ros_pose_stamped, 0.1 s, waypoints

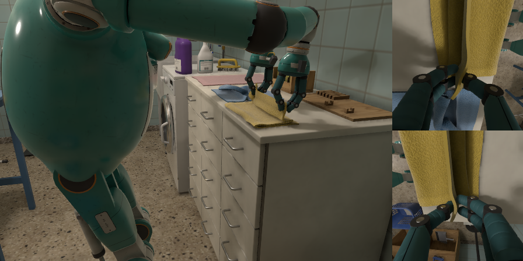R 516 -98 917, -14 -1 -99, 99 0 -14, 0, tips 0 -11 147, 12 6 147, -12 7 148. L 513 111 918, -15 0 -99, -99 0 15, 0, tips 0 8 146, 12 -7 147, -12 -6 147. Base. Camera 98 -844 1133, 19 92 -34, 98 -20 -1
right_pose: {position: {x: 0.5157, y: -0.0979, z: 0.9171}, orientation: {x: -0.705, y: -0.706, z: 0.050, w: 0.047}}
right_gripper: {position: 0.0004}
right_thumb: {thumb_x: 0.0000, thumb_y: -0.0110, thumb_z: 0.1474}
right_index: {index_x: 0.0115, index_y: 0.0058, index_z: 0.1468}
right_middle: {middle_x: -0.0115, middle_y: 0.0071, middle_z: 0.1477}
left_pose: {position: {x: 0.5131, y: 0.1109, z: 0.9182}, orientation: {x: 0.706, y: -0.704, z: -0.054, w: 0.054}}
left_gripper: {position: 0.0000}
left_thumb: {thumb_x: 0.0000, thumb_y: 0.0076, thumb_z: 0.1463}
left_index: {index_x: 0.0115, index_y: -0.0067, index_z: 0.1470}
left_middle: {middle_x: -0.0115, middle_y: -0.0060, middle_z: 0.1469}
base: {forward: 0.0000, left: 0.0000, turn_left: 0.000}

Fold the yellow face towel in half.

right_pose: {position: {x: 0.4961, y: -0.0938, z: 0.9471}, orientation: {x: -0.702, y: -0.709, z: 0.044, w: 0.045}}
right_gripper: {position: 0.0000}
right_thumb: {thumb_x: 0.0000, thumb_y: 0.0071, thumb_z: 0.1391}
right_index: {index_x: 0.0115, index_y: -0.0057, index_z: 0.1422}
right_middle: {middle_x: -0.0115, middle_y: -0.0071, middle_z: 0.1422}
left_pose: {position: {x: 0.4935, y: 0.1150, z: 0.9482}, orientation: {x: 0.707, y: -0.703, z: -0.050, w: 0.051}}
left_thumb: {thumb_x: 0.0000, thumb_y: -0.0087, thumb_z: 0.1383}
left_index: {index_x: 0.0115, index_y: 0.0056, index_z: 0.1419}
left_middle: {middle_x: -0.0115, middle_y: 0.0051, middle_z: 0.1417}
base: {forward: -0.0002, left: -0.0001, turn_left: 0.000}
